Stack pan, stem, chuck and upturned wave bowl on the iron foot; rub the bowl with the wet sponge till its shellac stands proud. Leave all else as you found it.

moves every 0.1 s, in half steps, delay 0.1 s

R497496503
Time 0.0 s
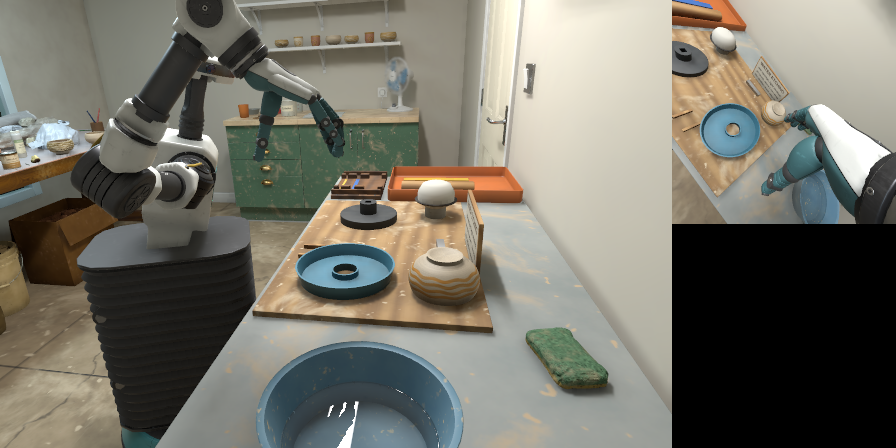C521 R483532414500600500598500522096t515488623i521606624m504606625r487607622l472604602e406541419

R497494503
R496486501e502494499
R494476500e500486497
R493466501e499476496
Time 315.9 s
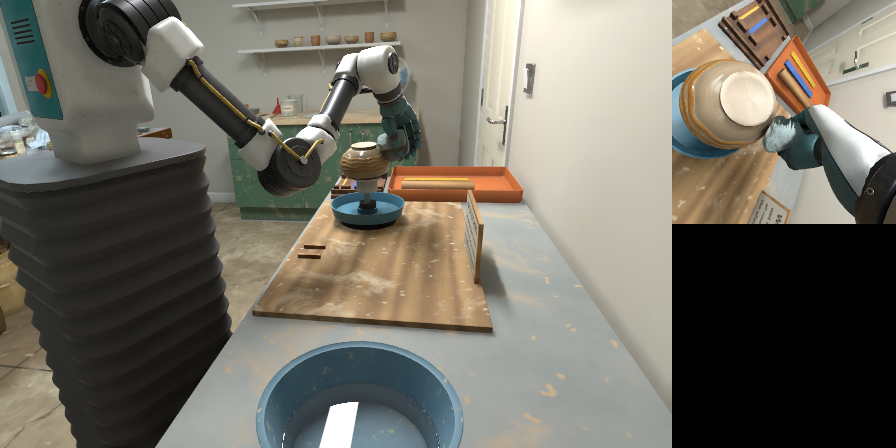C521 R537555507523594476522519596000t517546621i522559625m504555625r487551622l472554609e474546448

R506528584502456517500
R509538516501490520500
R515544440503526521500
R497548398503544521500
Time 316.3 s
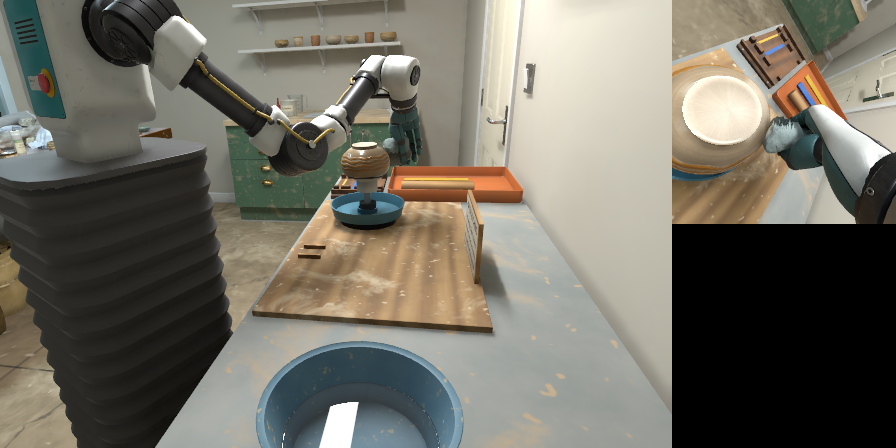C521 R540563517514597480503520598000t517546621i522559625m504555625r487551622l472554609e477540460

R474544409503540519500
R486536475502510517500
R515522551500476513500
R510510597501456510500
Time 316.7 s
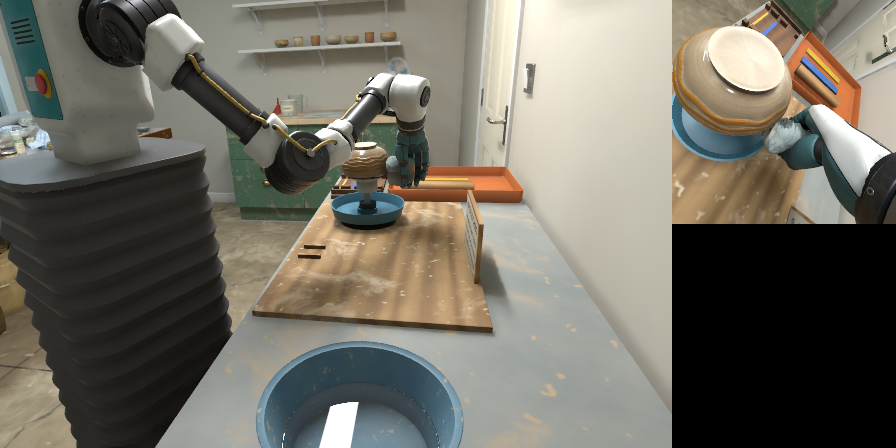C521 R539572507496598481512520597000t517546621i522559625m504555625r487551622l472554609e479541449

R488504600501454507500
R487502540500480503500
R499500456500518500500
R495498405500542497500
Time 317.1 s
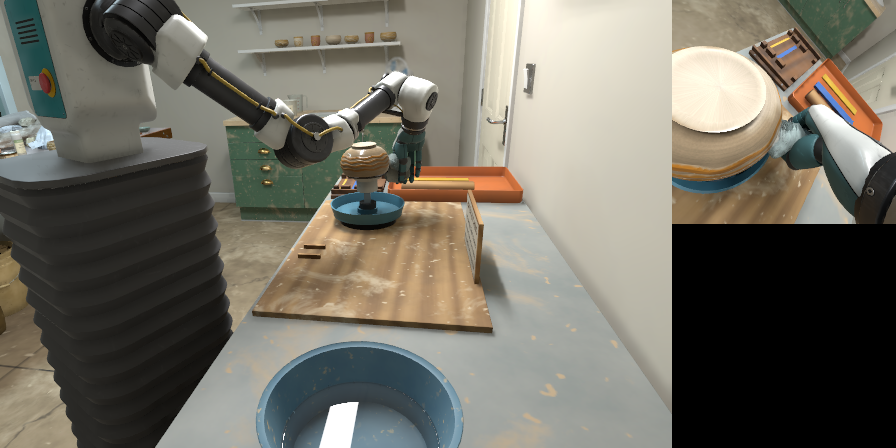C521 R539574516495598480499520598000t517546621i522559625m504555625r487551622l472554609e480538458

R478496403502546499500
R490496469502516499500
R518496545500478497500
R515488598499454496500
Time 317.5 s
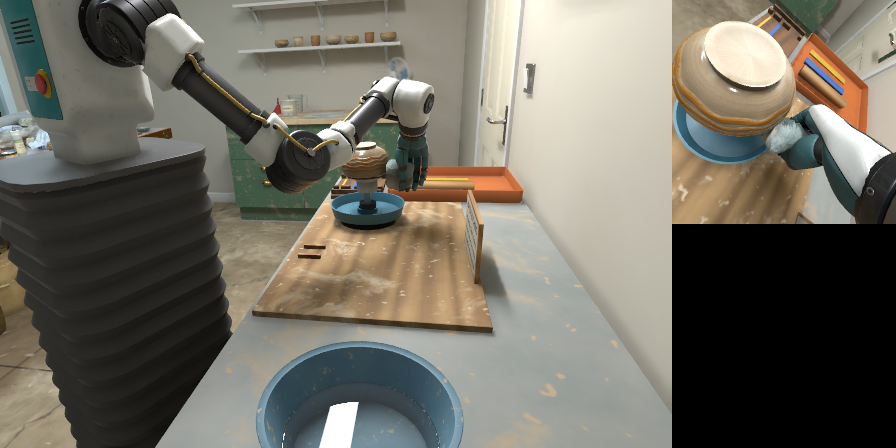C521 R538574505493598482515519597000t517546621i522559625m504555625r487551622l472554609e479542442

R493478606498452494500
R494476542498480491500
R509480455500518487500
R503478402501540486500
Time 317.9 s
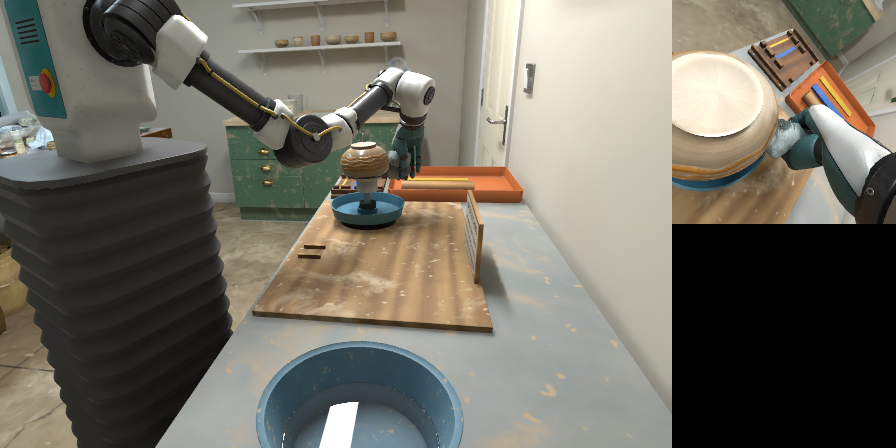C521 R540571517502598479499521598000t517546621i522559625m504555625r487551622l472554609e479539458

R482472399501544486500
R490464469498514486500
R510456552498478486500
R508454601498458486500
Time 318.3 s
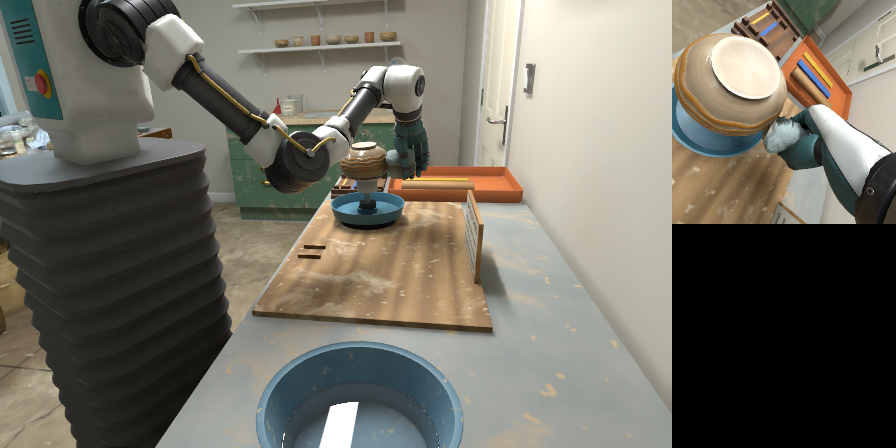C521 R540565505508597479515519597000t517546621i522559625m504555625r487551622l472554609e478542442

R485460602500456484500
R477476565501468489500
R484488527500484494500
R493494504500494497500
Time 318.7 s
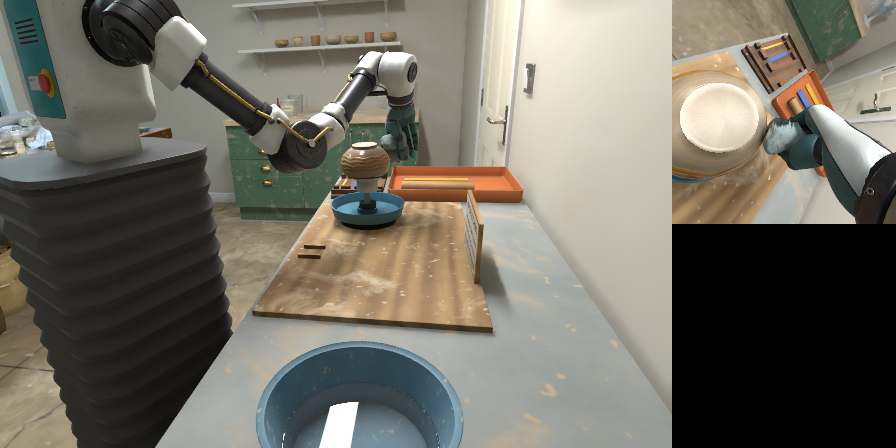C521 R538559523522596483491520598000t517546621i522559625m504555625r487551622l472554609e476540463

hold
hold
hold
hold
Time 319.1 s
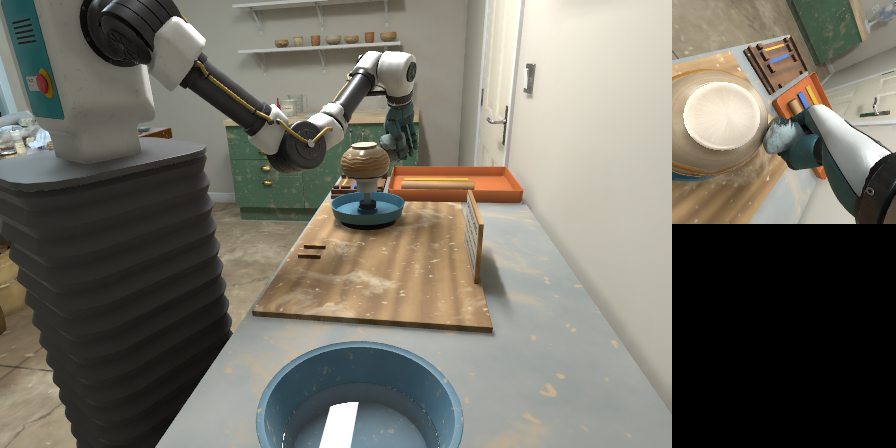C521 R538559523523596483490520598000t517546621i522559625m504555625r487551622l472554609e476540464

hold
hold
hold
R496496498
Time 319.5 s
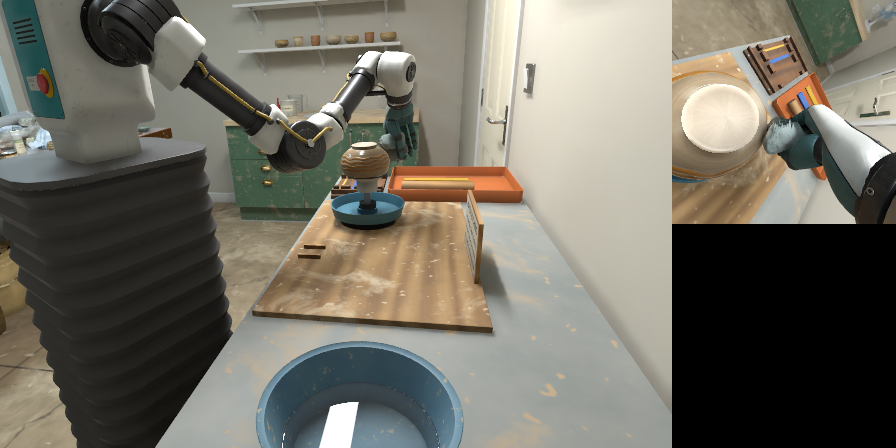C521 R538559523523596483490520598000t517546621i522559625m504555625r487551622l472554609e476540464

R495496497
hold
hold
hold
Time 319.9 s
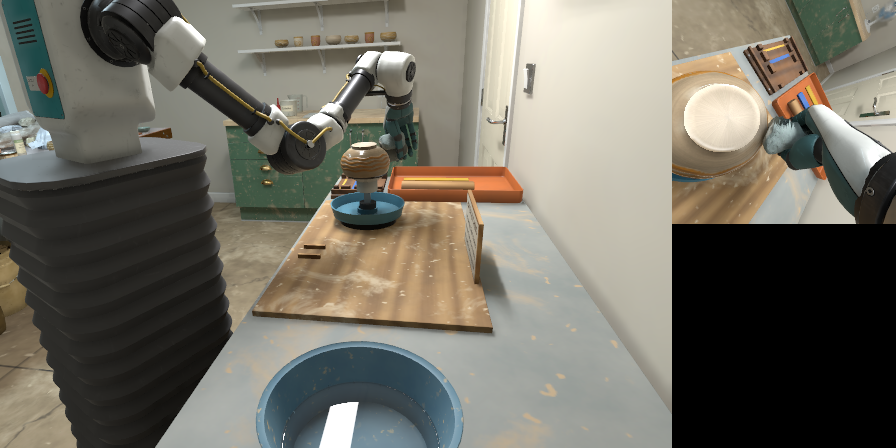C521 R538559523523596483490519598000t517546621i522559625m504555625r487551622l472554609e476540464

R500486450500532494500
R499476406501564489500
R478476395501572486500
R462482419501556489500
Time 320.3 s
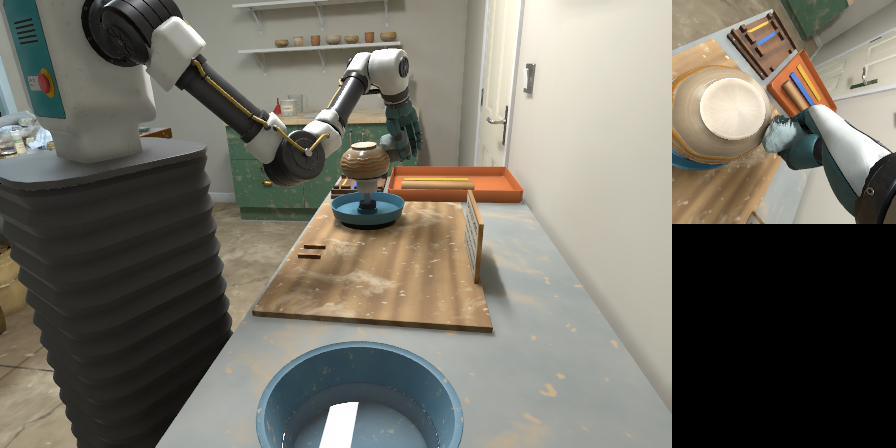C521 R537556508522595476526518595000t517546621i522559625m504555625r487551622l472554609e474545448

R481484484498514491500
R511484546495474494500
R512490582497454497500
R501500578500454500500
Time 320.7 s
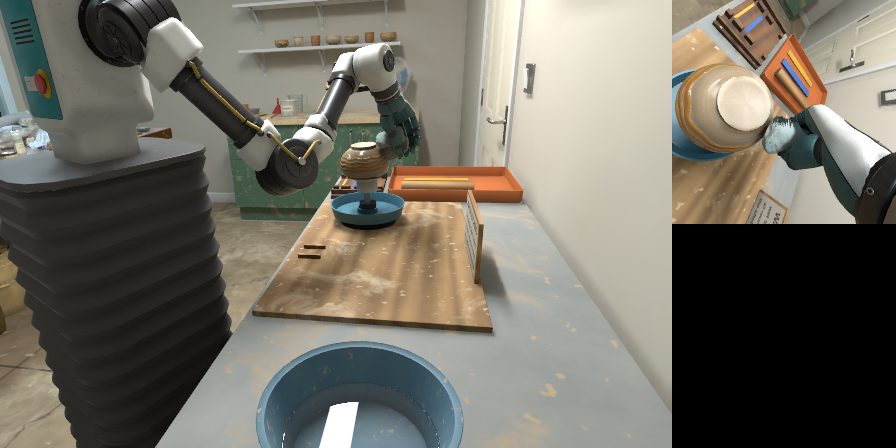C521 R536553509527593476524518595000t517546622i522559625m504555625r487551622l472554609e473546450

R498502520501486502500
R499500456500522503500
R490502421501542504500
R481506429502538506500
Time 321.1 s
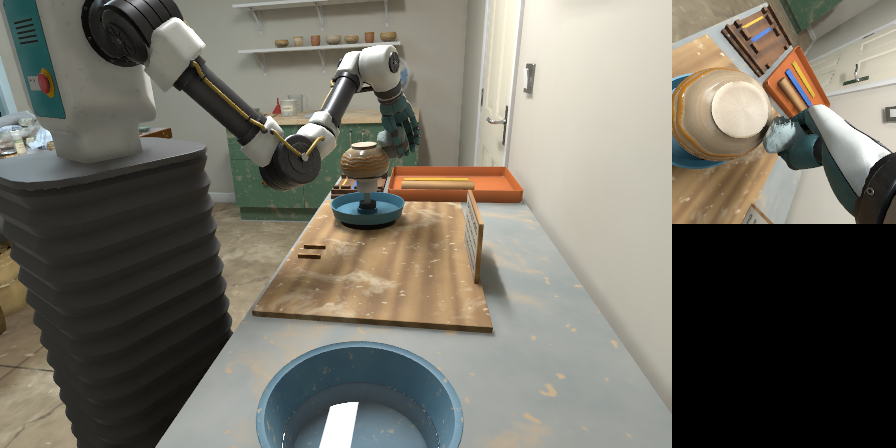C521 R536555508524594476526518595000t517546621i522559625m504555625r487551622l472554609e474546449

R501504486500506506500
R523500549498472504500
R516498586500454503500
R494498582500456497500
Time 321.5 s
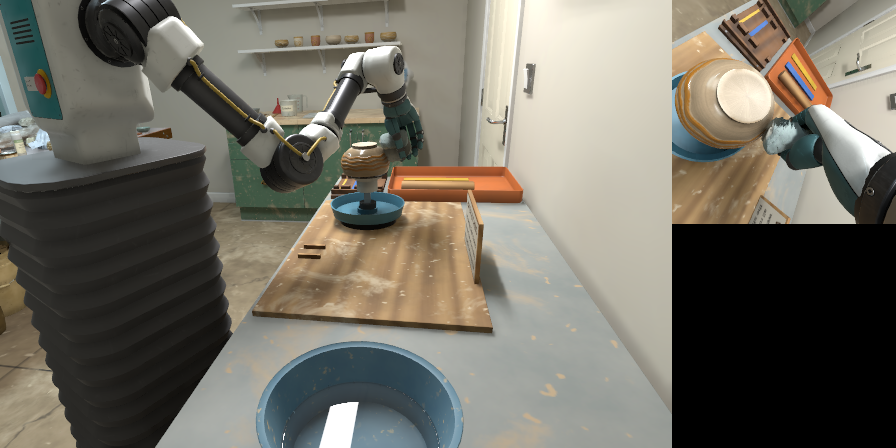C521 R538556510522595477519519596000t517546622i522559625m504555625r487551622l472554609e475545450

R488492520500488494500
R492486454499522493500
R484486419499542493500
R473492431499540493500
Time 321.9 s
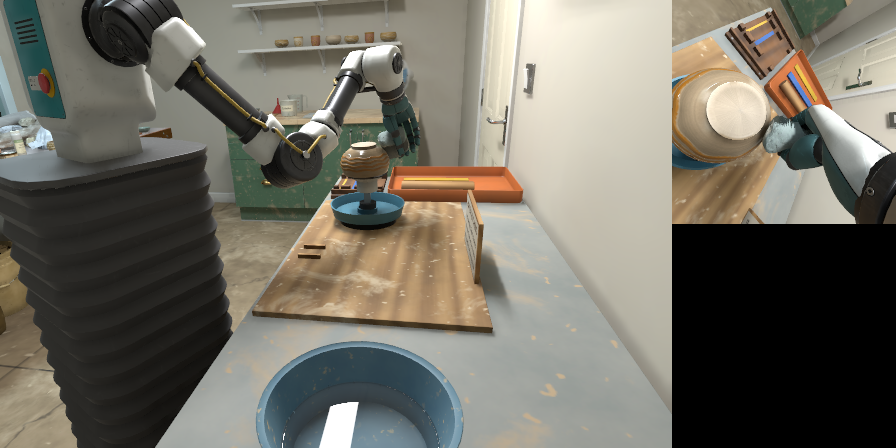C521 R536554509525594476522519596000t517546621i522559625m504555625r487551622l472554609e474546450

R490492488499508496500
R513490546499472498500
R512498579498452501500
R498506575500456503500
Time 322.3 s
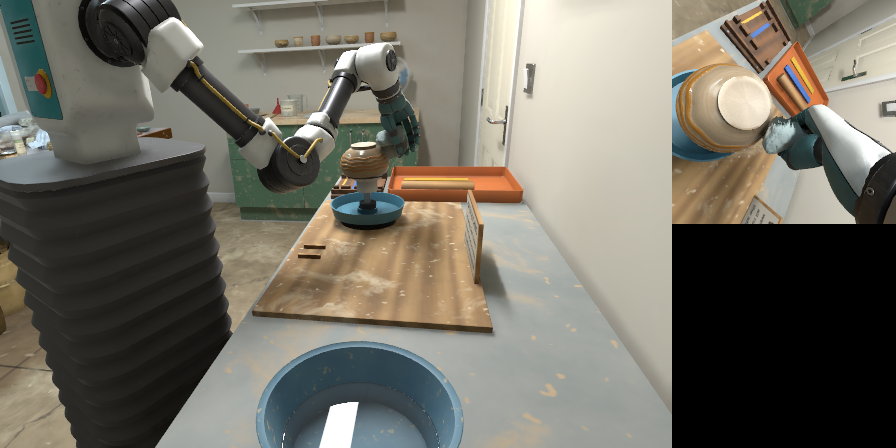C521 R537554514529593478512519597000t517546622i522559625m504555625r487551622l472554609e474545456

R502510517501488507500
R511510451501524510500
R504520410502544514500
R494530413503540516500
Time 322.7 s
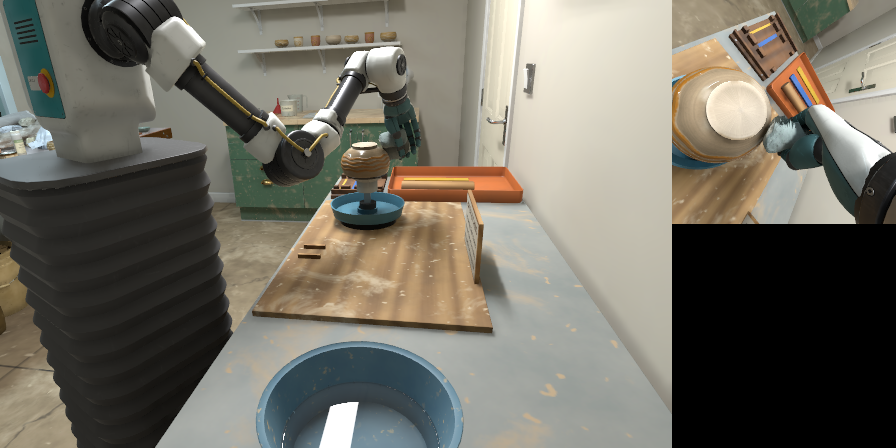C521 R538557509520595477518519596000t517546621i522559625m504555625r487551622l472554609e476544449

R508536475503510519500
R529536543503478521500
R520536588503458521500
R492538599501454520500
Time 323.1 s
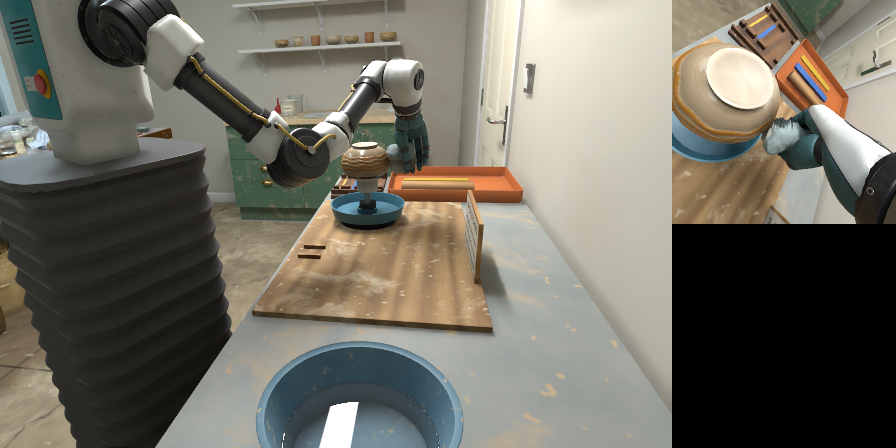C521 R541566512507598479508520598000t517546622i522559625m504555625r487551622l472554609e479540454

R484534546502478517500
R494526463500514513500
R492520404501540507500
R474514399502546506500
